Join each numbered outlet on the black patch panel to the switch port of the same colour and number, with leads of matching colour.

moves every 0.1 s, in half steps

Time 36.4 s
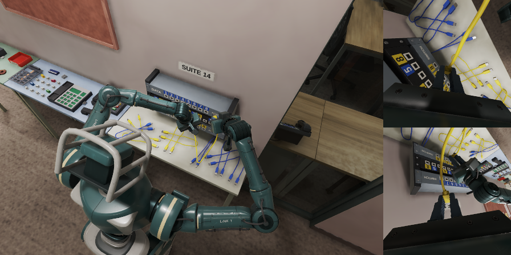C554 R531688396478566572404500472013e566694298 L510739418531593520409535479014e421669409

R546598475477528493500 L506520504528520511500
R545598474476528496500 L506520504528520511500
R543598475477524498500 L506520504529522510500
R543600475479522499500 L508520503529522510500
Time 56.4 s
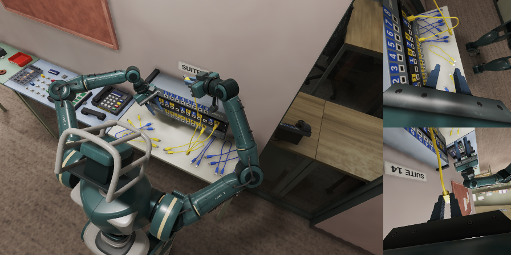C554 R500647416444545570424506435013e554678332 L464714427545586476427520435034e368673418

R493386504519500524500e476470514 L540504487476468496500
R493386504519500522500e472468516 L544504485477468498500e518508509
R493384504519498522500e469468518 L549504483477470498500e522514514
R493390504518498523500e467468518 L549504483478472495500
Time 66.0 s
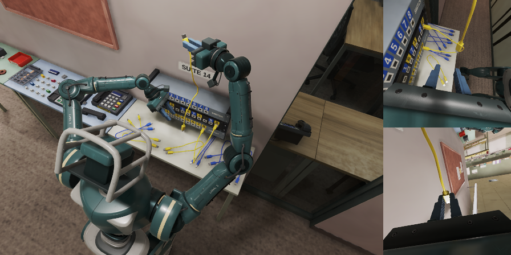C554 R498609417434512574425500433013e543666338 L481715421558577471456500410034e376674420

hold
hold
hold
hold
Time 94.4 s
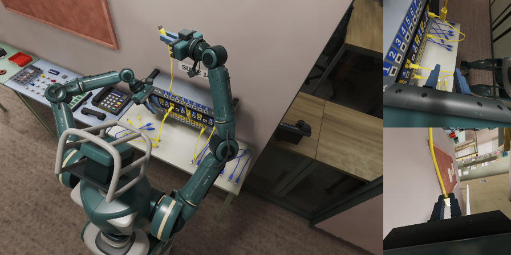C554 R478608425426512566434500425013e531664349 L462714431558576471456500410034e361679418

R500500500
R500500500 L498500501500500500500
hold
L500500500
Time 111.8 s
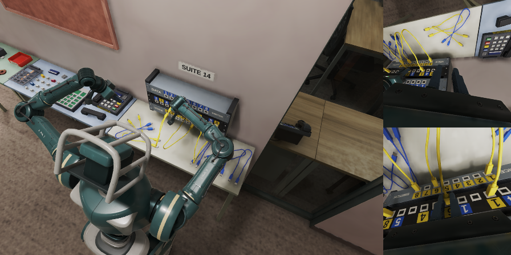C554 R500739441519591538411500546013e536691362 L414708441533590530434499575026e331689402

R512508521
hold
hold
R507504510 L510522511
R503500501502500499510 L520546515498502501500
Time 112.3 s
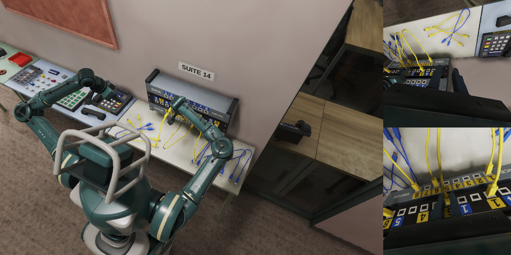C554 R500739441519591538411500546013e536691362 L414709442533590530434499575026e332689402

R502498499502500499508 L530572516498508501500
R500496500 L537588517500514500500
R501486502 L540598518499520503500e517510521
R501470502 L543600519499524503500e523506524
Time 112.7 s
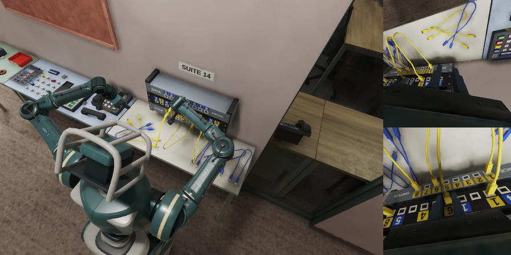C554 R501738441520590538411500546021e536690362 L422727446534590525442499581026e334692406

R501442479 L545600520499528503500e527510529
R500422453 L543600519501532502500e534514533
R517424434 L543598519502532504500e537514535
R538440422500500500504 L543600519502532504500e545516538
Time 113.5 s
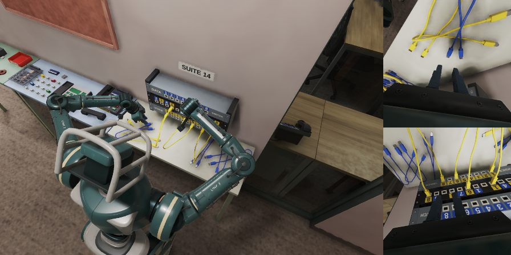C554 R514716415517590540408500539025e553682338 L440771454537592510480498598026e353700421

R569480418500472500500 L526578512
R569482418497472499500e547526395 L512554507502502499500
R567482418497472499500e536526396 L504526505
R567482418500472500500 L501508502500500500500
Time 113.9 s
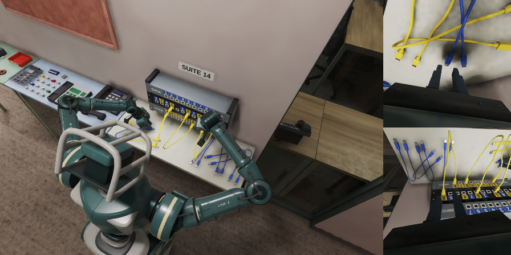C554 R528711397509590543402500519025e563687316 L443783456538592509484497599026e358704425

R569482418500478500500
R566482421497484499500
R552486437497490499500 L500500500
R536490456
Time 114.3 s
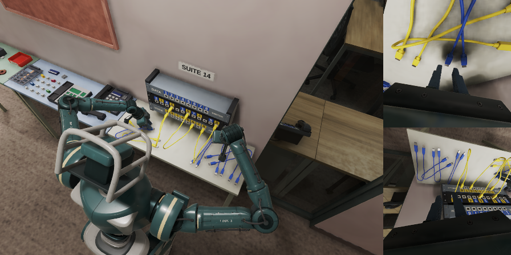C554 R542708381503590544400500506025e566695297 L444783455538592509483497599026e359704425

R520496477
hold
hold
hold
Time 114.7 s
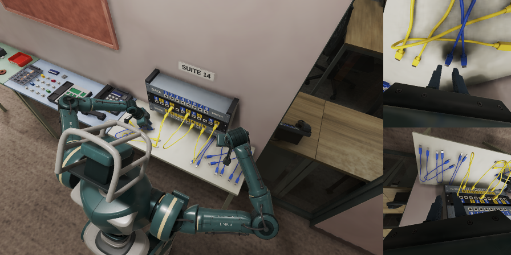C554 R544707378503590543400500506025e566696295 L444783455538592509483497599026e359704425

L496504500500502500500
L492512502499502498500
L492518502497504495500
L496522502497504495500
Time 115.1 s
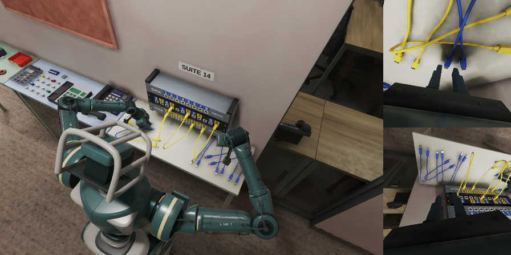C554 R544707378503590543400500506025e566696295 L442785456539592507485498599026e357706424

L498526501498504496500
L500526500
L500520500
L500512500
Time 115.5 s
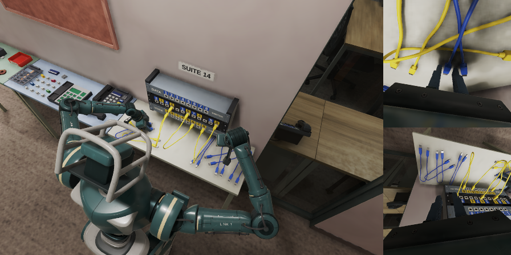C554 R544707378503590543400500506025e566696295 L442790456541591506487500599026e358709425

L500506500
hold
hold
L500500500499500498474
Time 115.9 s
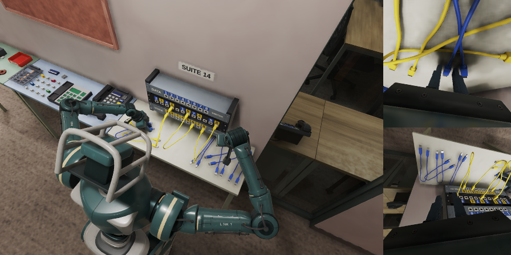C554 R544707378503590543400500506025e566696295 L442791456541591506487500599026e358709425

hold
L500500500500500500500
hold
hold
hold
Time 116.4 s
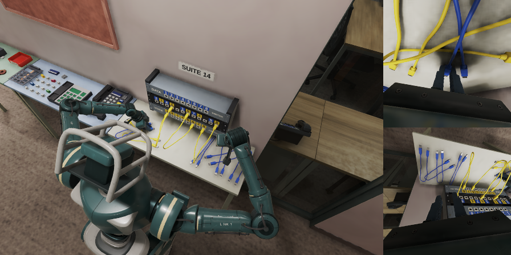C554 R544707378503590543400500506025e566696295 L442791456541591505487500599014e358709425

R500500500500500500508 L482490495
L462478490
L437464484
L416456479
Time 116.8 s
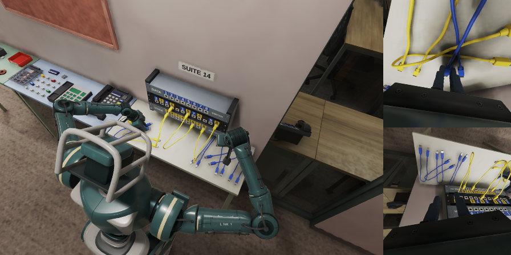C554 R544707378503590543400500506033e566696295 L435787454541591506487500599014e350708421

L408450476499502498500e410492439
R496500502 L408450476500502496500e412498429
R485502510499506503500 L410448475501502493500
R468504520495512509500 L410448475500502491500
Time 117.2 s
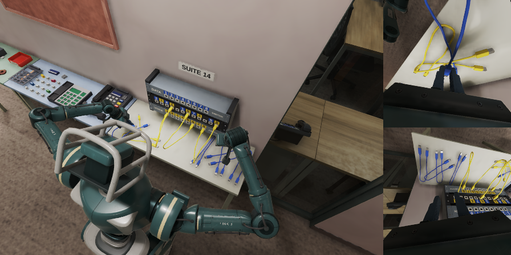C554 R543707379503590543400500508033e566695296 L415776448544589506488499599014e330708405

R450504531491518513500 L413444478499504489500
R441506538490526516500e493470559 L418438478501504488500
R441506538489530519500e489468559 L425428479501504488500
R446506535490528520500e487472555 L434420479500504487500
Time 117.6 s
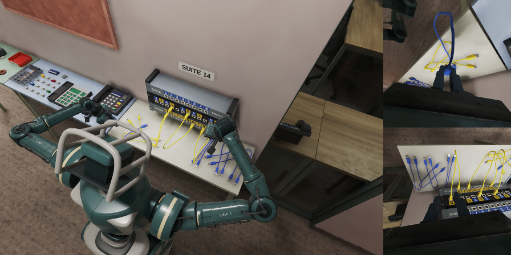C554 R531709386499593536404489525033e564689308 L397762443552585506490499600014e317714386

R451506533490528520500 L448410481501506484500
R452506530489528519500 L458402483501506484500
R454504529489528519500 L475394485501504484500e497516484
R456504528490530520500 L495390489500504482500e502508504
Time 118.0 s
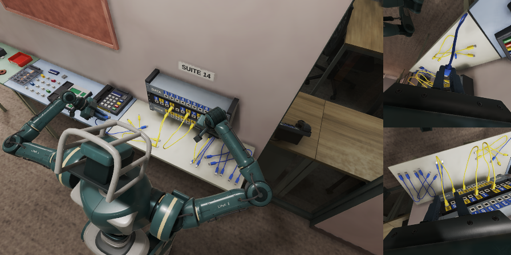C554 R521710393493595529414479546033e562685318 L388742439562579505493499600014e314718377

R458504527488530521500 L510388493500506482500e504494518
R459504526487528520500 L519390493500506482500e509486527
R459504526489528519500 L527390496499506480500
R459504526490528520500 L532390498500506478500
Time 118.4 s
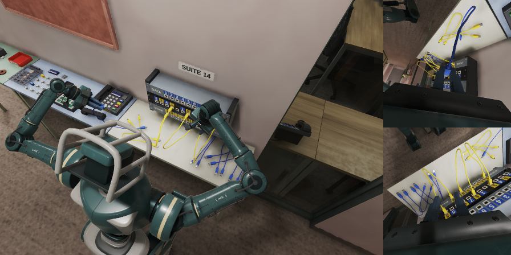C554 R512710399484596524430473565033e558683327 L391718438572569502497500600014e315716382

R461506526490528520500 L538394497501506479500
R461504526489528519500 L542394500499506480500
R460504524489530519500 L545396500498506479500
R461504526489530519500 L547398501498504479500
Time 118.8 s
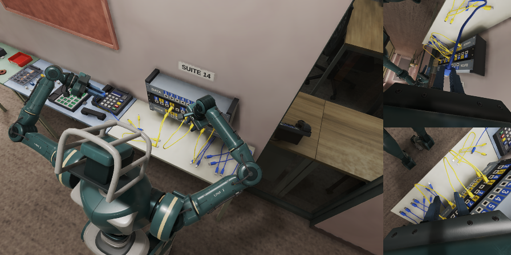C554 R503711404475595520450470581033e555682334 L400695438582558499502500600014e319708390

R461504526490528520500 L551398500501504479500
R461502526490528520500e486494522 L554400501501506479500
R460502524489528519500 L555402502499506480500
R460502524489528519500 L555402502499504480500e532450529
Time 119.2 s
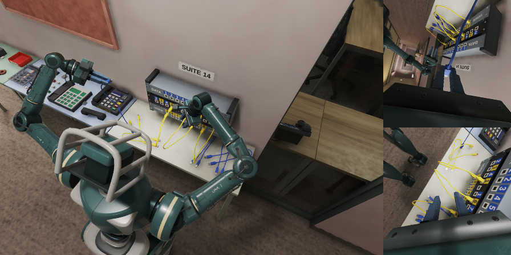C554 R495712410466592519473471592033e552682339 L411674438589545495506500600014e326699399

R459506526490528520500 L555400502499504480500
R459504526490530520500 L555400502499504480500
R458504527489530519500 L555402502498504481500
R458504527489528519500 L553402503498504481500
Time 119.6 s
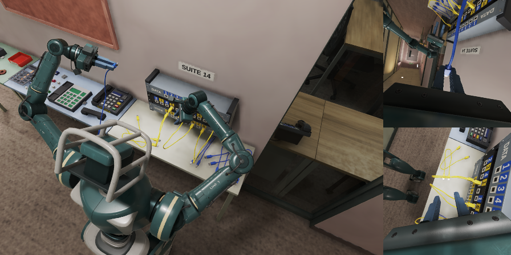C554 R486713416457588520498477597033e549682344 L423652439594532492509500600014e335688406

R456504528490528520500 L554402501498504483500
R454504529490528520500 L555404502499504485500e569460533
R450504531489528519500e478496524 L555402502499504485500e580464537
R448504534489530519500e476494525 L553404503497502486500e587464533
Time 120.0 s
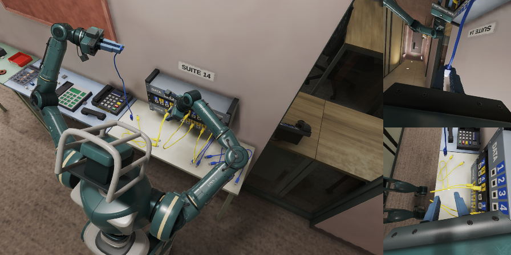C554 R476714422449583522521487597033e545683349 L435631439597521488512499599014e350679413

R441504535490530520500e474496528 L553404503498502487500
R437504535490528520500 L552408501499502489500
R444502532492522515500 L542424500498502492500e578452495
R458502523494514510500 L527448500499500494500e558468496
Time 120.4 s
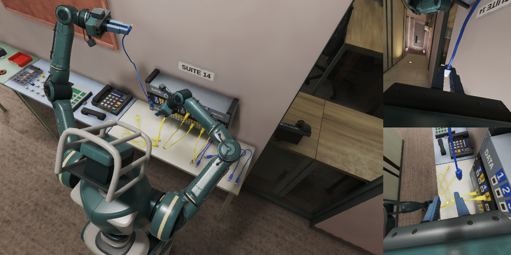C554 R463715430443578527541498591033e539682356 L445612440598514486514500599014e369668414

R477500513498508505500 L512474503
hold
hold
hold
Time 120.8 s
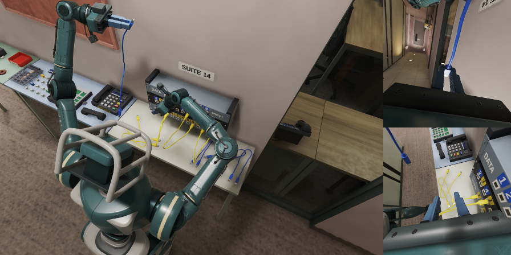C554 R461715431442577529544500590033e537682357 L447609440598512486514499599014e372666414

hold
hold
hold
hold
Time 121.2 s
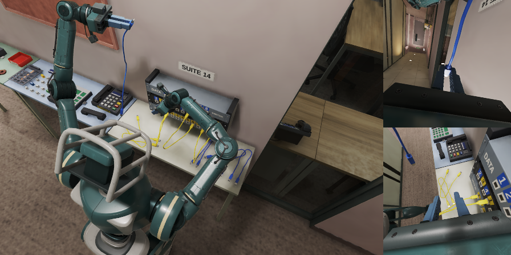C554 R461715431442577529544500590033e537682357 L447609440598512486514500599014e372666414

hold
hold
hold
hold
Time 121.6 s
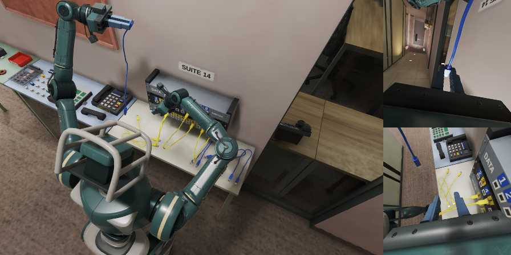C554 R461715431442577529544500590033e537682357 L447609440598512486514500599014e372666414

hold
hold
hold
hold
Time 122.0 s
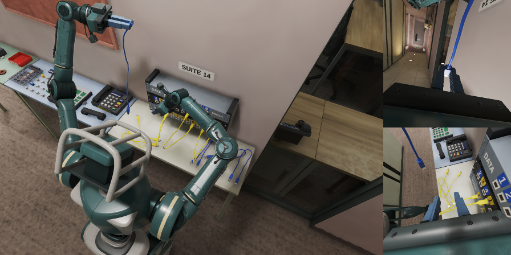C554 R461715431442577529544500590033e538682357 L447609440598512486514500599014e372666414

hold
hold
hold
hold
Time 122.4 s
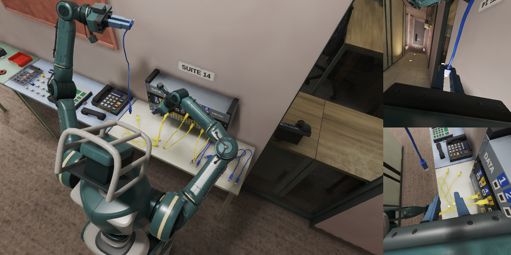C554 R461715431442577529544500590033e538682357 L447609440598512486514500599014e372666414

hold
hold
hold
hold
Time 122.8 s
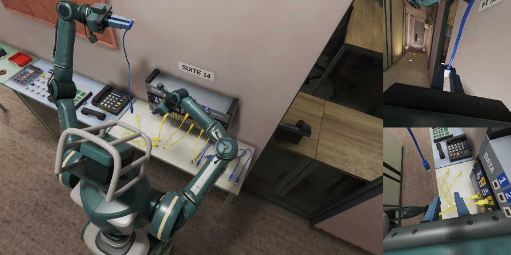C554 R461715431442577529544500590033e537682357 L447609440598512486514500599014e372666414

hold
hold
hold
hold
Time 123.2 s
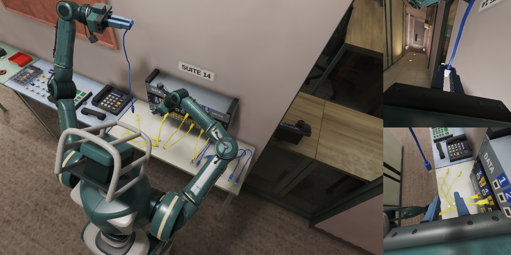C554 R461715431442577529544500590033e537682357 L447609440598512486514500599014e372666414

hold
hold
hold
hold
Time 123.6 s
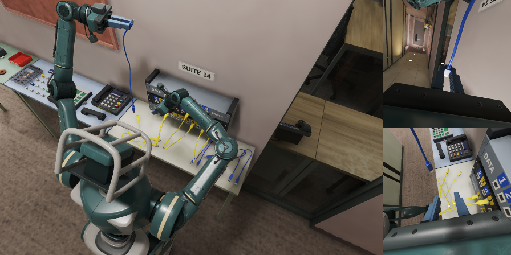C554 R461715431442577529544500590033e537682357 L447609440598512486514500599014e372666414

hold
hold
hold
hold
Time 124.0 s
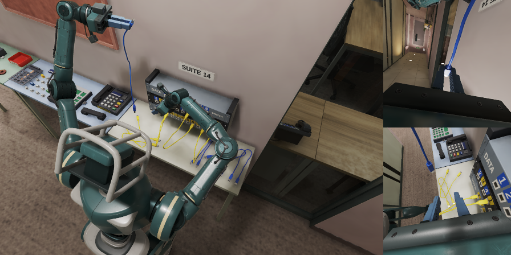C554 R461715431442577529544500590033e537682357 L447609440598512486514500599014e372666414

hold
hold
hold
hold
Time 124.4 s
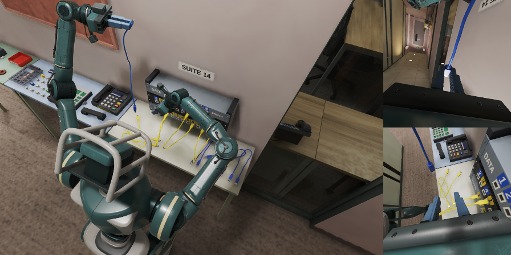C554 R461715431442577529544500590033e537682357 L447609440598512486514500599014e372666414

hold
hold
hold
hold
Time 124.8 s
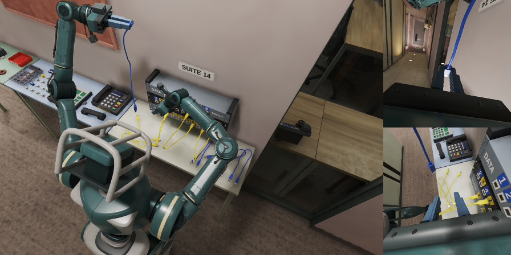C554 R461715431442577529544500590033e537682357 L447609440598512486514500599014e372666414

hold
hold
hold
R485504505498494501500
R471508510499488503500
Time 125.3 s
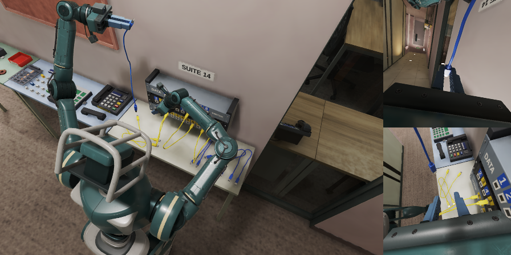C554 R460715432442577527543500590033e537683358 L447609440598512486514500599014e372666414

R464510513498478505500
R464510513497468508500
R463510511496464511500
R465508510496462511500
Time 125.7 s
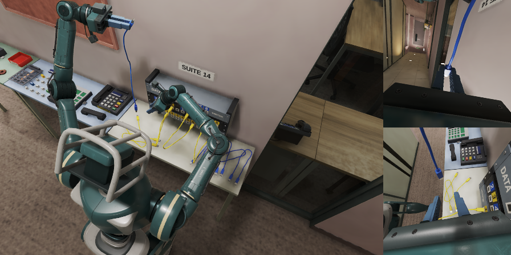C554 R452717434433574512523504597033e529690366 L447609440598512486514500599014e372666414

R465508510497462508500
R461508508496464506500
R460504504496474506500
R465500501497486504500
